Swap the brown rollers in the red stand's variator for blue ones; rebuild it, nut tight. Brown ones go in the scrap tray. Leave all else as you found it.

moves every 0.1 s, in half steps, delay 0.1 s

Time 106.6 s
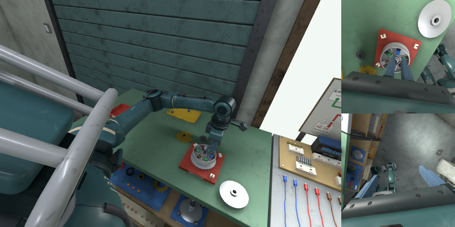C536 R552582219500600499518499402110e493545175 L550631369499600500459499409016e487593404

L482486501500464500500
L477492501500464500500
L477498501500466500500
L476498503500466500500
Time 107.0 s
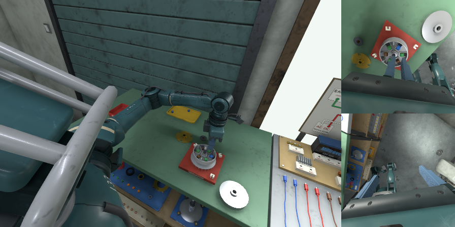C536 R552582219500600499518499402110e493544175 L547628369499600500485499401016e484592405

L475500501500466500500
L475500501500464500500
L477504501500464500500
L478510503499466502500
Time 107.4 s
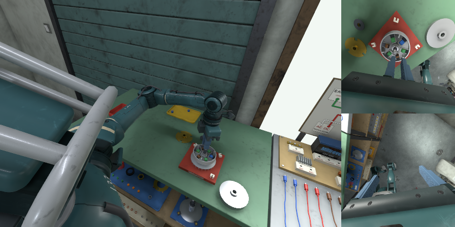C536 R552582219500600499518499402110e493544175 L542627369499600500512500401016e480592408

L484516501499466502500
L490520501500466500500
L494524500500466500500
L496528499500468500500
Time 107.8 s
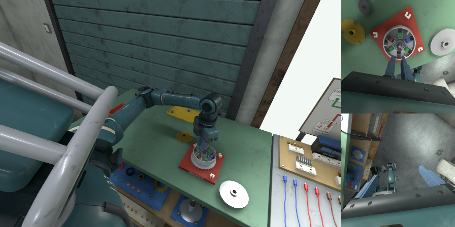C536 R552582219500600499518499402110e493544175 L538630370499600499537500407016e477593409

L498542501500480500500e494506502
L498550501
L500534500
hold
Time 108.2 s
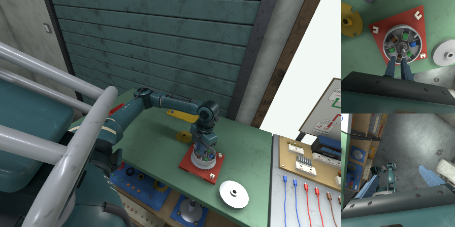C536 R552582219500600499518499402110e493544175 L537639370499600499551500414016e475595410

L500502500
hold
L500500500
L503500495
L504502493502500499500
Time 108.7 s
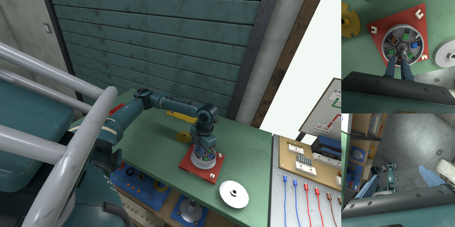C536 R552582219500600499518499402110e493544175 L537641370499600499551500414016e475596410

L503504495
L501506498
L499510498
L499512498
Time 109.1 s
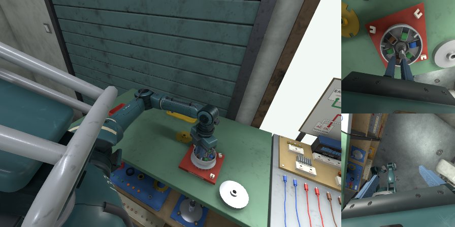C536 R552582219500600499518499402110e493544175 L538641369499600500551501414015e476596410

L501512498
L502510499
L502508499
hold
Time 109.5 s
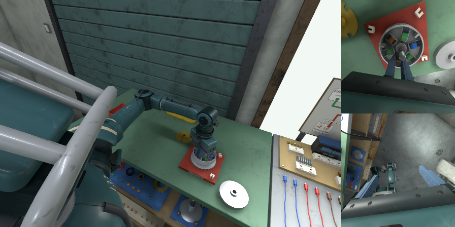C536 R552582219500600499518499402110e493544175 L538643369499600500551501414015e476597410

hold
L499502498500500500485
hold
hold
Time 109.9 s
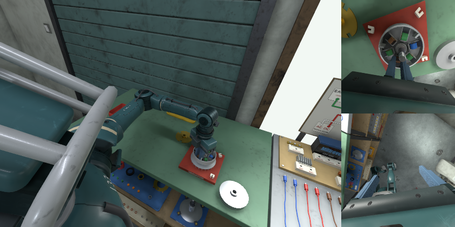C536 R552582219500600499518499402110e493544175 L538644368499600500551501414012e476597410

hold
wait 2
L500478500
L500454500
L499436502499498498500
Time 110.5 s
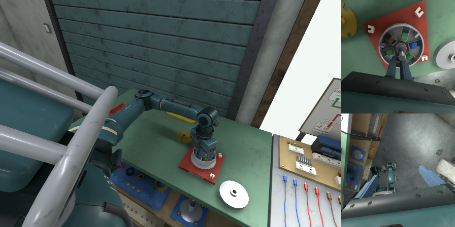C536 R552582219500600499518499402110e493544175 L538642368499600500551501414012e476596410

L492432507500494500500
L471438523500492500500
L449452540500490500500
L431474554500490500500
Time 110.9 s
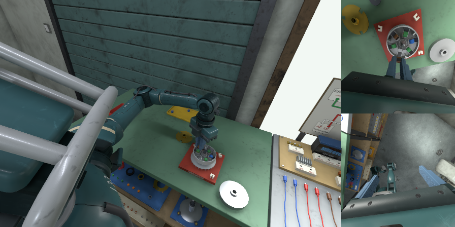C536 R552582219500600499518499402110e493544175 L535628371500600500554500416012e474593410

L420492562500490500500
L417500565501490502500
L415500565501490502500
L415500565500490500500
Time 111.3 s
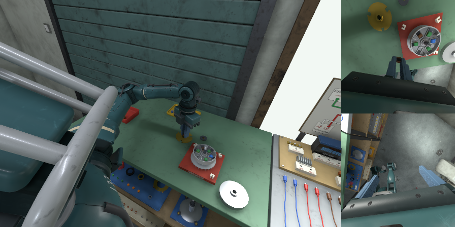C536 R552582219500600499518499402110e493544175 L519625384500600500560500420012e454593415

L415502565500490500500
L417502565501490502500
L417500565501490502500e409512483
L417500565501490502500e411516477
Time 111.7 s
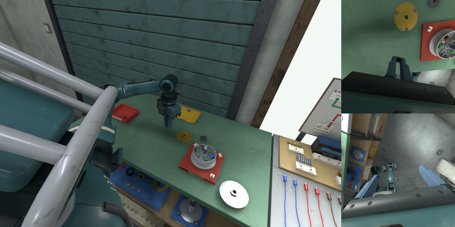C536 R552582219500600499518499402110e493544175 L500625398500600500566500425012e431595414

L415500565500492500500e417510468
L415500565500492500500e416494465
Re501496498 L417502565500490500500e418476458
L417502565501490502500e425458454
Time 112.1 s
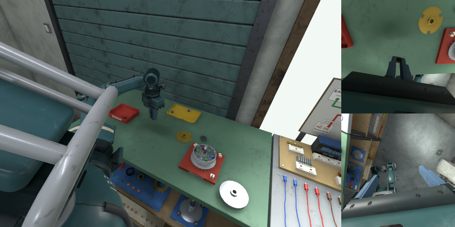C536 R552582219500600499518499402110e493544175 L482625413500600499571499430012e412597408

L415500565502490501500e435448451
L415496565502490499500e443442448
L417498565502490499500e455454455
L417500565502490499500
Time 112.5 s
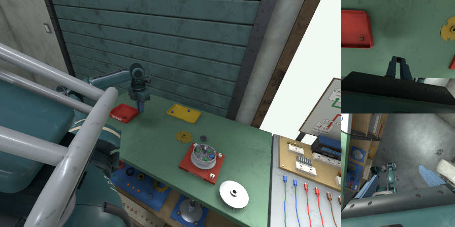C536 R552582219500600499518499402110e493544175 L464625427500600499576499435012e397586397

L417502565501490502500
L415504565501490502500
L417510565501490502500
L420524562500490500500
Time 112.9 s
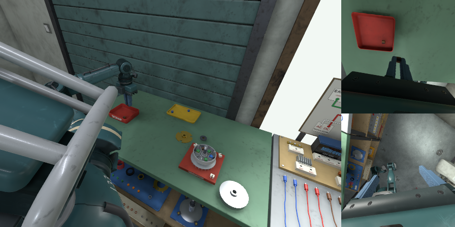C536 R552582219500600499518499402110e493544175 L446625442500600499581500441012e391583392

L424540559500490500500
L434556551502490501500
L449568540502490501500
L470564526
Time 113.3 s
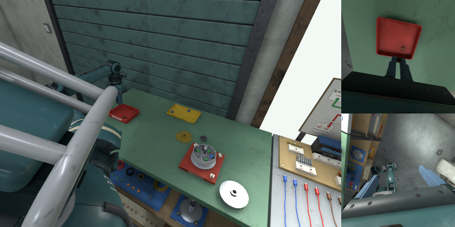C536 R552582219500600499518499402110e493544175 L430633455500600499585499448012e390585391

L485552513500496500500
L495528504500496500500
hold
hold
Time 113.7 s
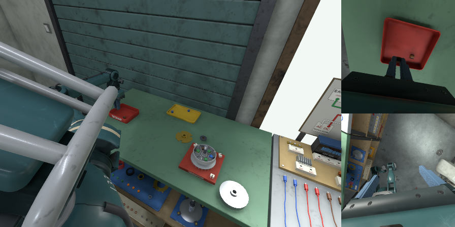C536 R552582219500600499518499402110e493544175 L425644459500600500587500451012e390588392

L502520499
L502538499
L502544499
L502542499
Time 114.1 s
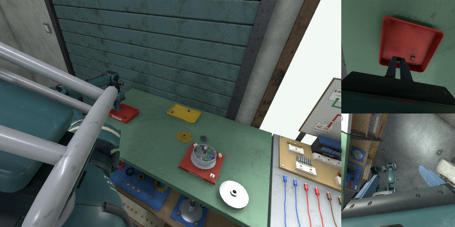C536 R552582219500600499518499402110e493544175 L425648458500600500587500451012e390589392

L500534500
L500524500
hold
hold
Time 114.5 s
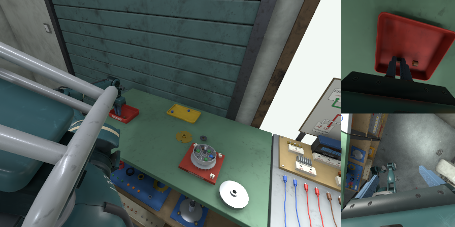C536 R552582219500600499518499402110e493544175 L425656458500600500587500451012e390591392

L500502500
hold
L500502500500500500510
L500502500500500500508
hold
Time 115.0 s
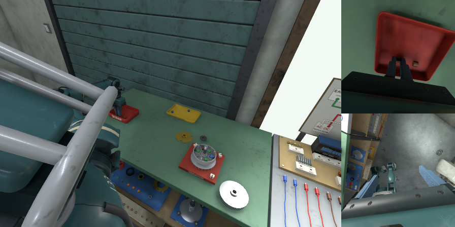C536 R552582219500600499518499402110e493544175 L425656458500600500587500451017e390591392

hold
L500494500
L500462500
L504432501500498500507e499486496
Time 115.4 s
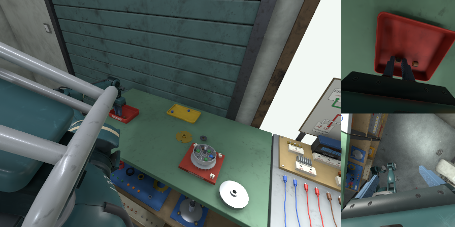C536 R552582219500600499518499402110e493544175 L425655458500600500587500451020e390591392

L528438504509488502500e502488501
L555460510515476502500
L574480515518468503500
L580494518520466502500
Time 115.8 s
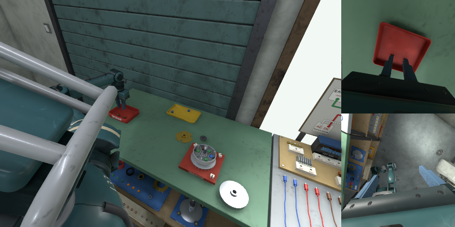C536 R552582219500600499518499402110e493544175 L434643460499600507593504463027e391588393

L582500517520468502500
L584500516520468502500
L582500517520468502500
L582500517521468500500e548510536
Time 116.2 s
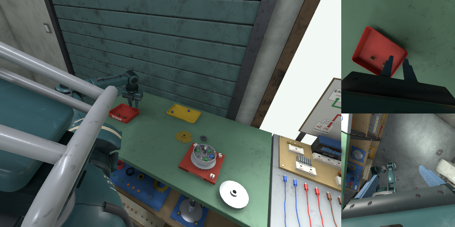C536 R552582219500600499518499402110e493544175 L452643463493597521599510488027e399587399

L582500515521468500500
L582500515520468502500
L582500517520468502500
L582500515520468502500
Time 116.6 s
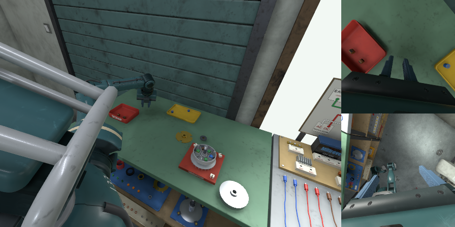C536 R552582219500600499518499402110e493544175 L470643466485593533598512513027e412589408

L580500516520468502500
L580500516520468502500
L581500513520468502500
L581498513521468502500
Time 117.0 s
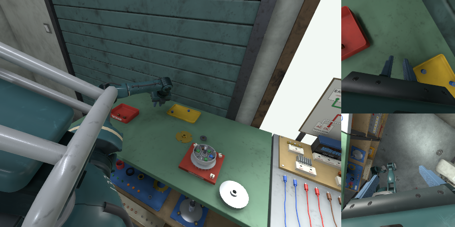C536 R552582219500600499518499402110e493544175 L488643469474587541592509539027e431594414

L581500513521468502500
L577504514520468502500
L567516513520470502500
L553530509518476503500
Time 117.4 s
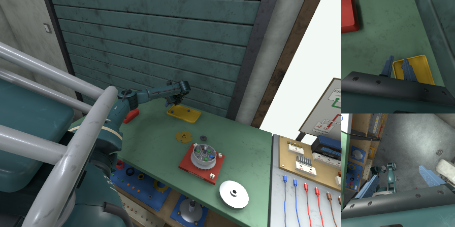C536 R552582219500600499518499402110e493544175 L505644472461580546579503561027e455602415

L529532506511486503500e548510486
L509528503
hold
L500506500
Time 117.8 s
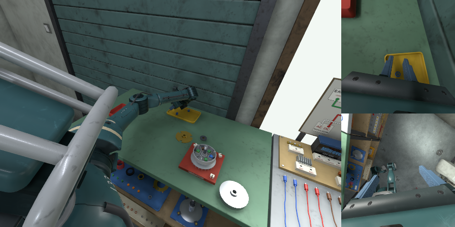C536 R552582219500600499518499402110e493544175 L510650473456576547573500568027e468605412

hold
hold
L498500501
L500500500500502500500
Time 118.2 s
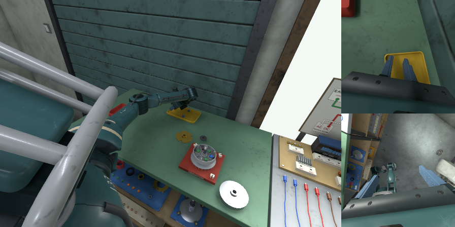C536 R552582219500600499518499402110e493544175 L510650473456576547573500568027e467605412

L501496498500510500500
L505490496500518500500
L510488493500528500500
L516490491500534500500
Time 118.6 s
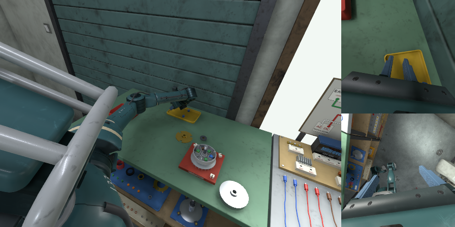C536 R552582219500600499518499402110e493544175 L511649472461576551580500560027e464605413

L516494491500534500500
L517498488498534501500
L519500488498536501500
L520500490500536500500
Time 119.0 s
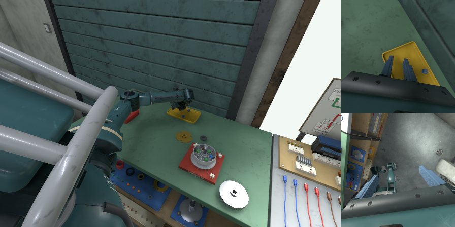C536 R552582219500600499518499402110e493544175 L515648470476577559593500537027e457603415

L518500490500534500500
L518500490499534498500
L520498490499536498500
L519498488500536500500
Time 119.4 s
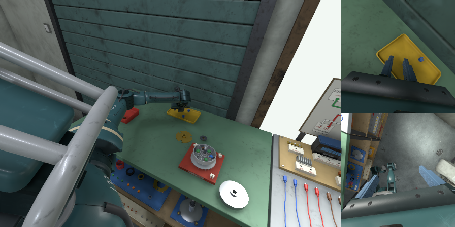C536 R552582219500600499518499402110e493544175 L519648468493577564599500511027e450602416

L519500488500536500500
L517502488500536500500
L517502488500534500500
L517502488500534500500
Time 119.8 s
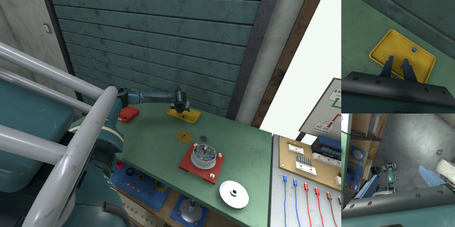C536 R552582219500600499518499402110e493544175 L523648465510577563599500484027e444600416

L517506488500534500500
L516508491500532500500
L511510495500526500500
L505508496500520500500
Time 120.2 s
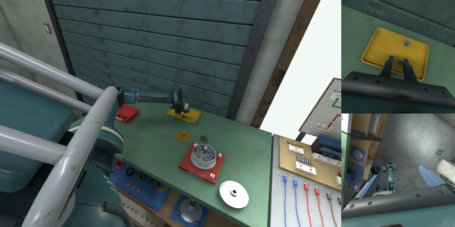C536 R552582219500600499518499402110e493544175 L526649463525577559592500460027e439598416

L501506498
hold
hold
hold
L506514498
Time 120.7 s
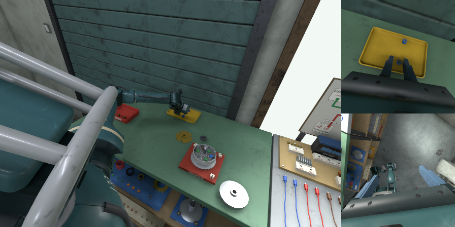C536 R552582219500600499518499402110e493544175 L527650462529577557589500454027e438598415

L511528497
L510532497
L504526499
L500514500
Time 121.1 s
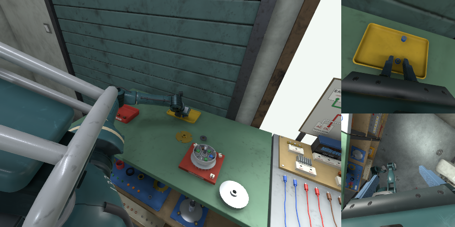C536 R552582219500600499518499402110e493544175 L528655462529577557589500455027e440599416

hold
hold
L498500499500502500473
hold
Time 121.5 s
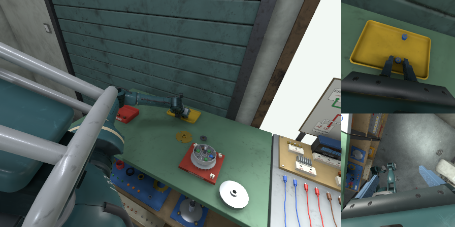C536 R552582219500600499518499402110e493544175 L528657462529577557589500454027e440599416

L500502500500500500500
hold
hold
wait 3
L500482500
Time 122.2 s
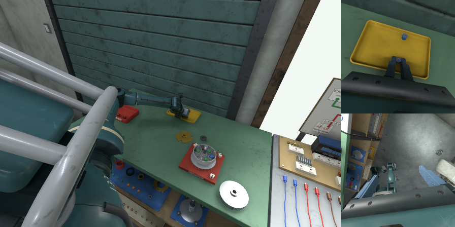C536 R552582219500600499518499402110e493544175 L528657462530577557589500454014e440599416

L499462498498498499500
L498450492487494500500
L494452479477488499500
L489462464470484497500
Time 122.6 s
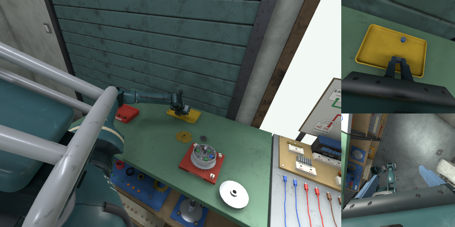C536 R552582219500600499518499402110e493544175 L528650461528579555590498456014e439598416

L485470450466484498500
L483480444466484498500
L482490441466482498500
L482498439466482498500
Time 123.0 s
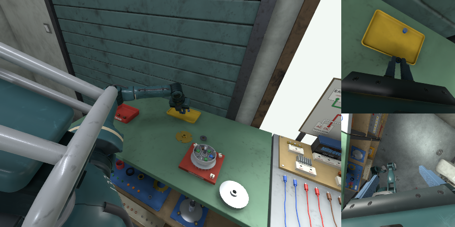C536 R552582219500600499518499402110e493544175 L525643451524589537594487469014e438597415

L482502439464484498500
L482502439466484498500
L482502439466484498500
L482502439466484498500
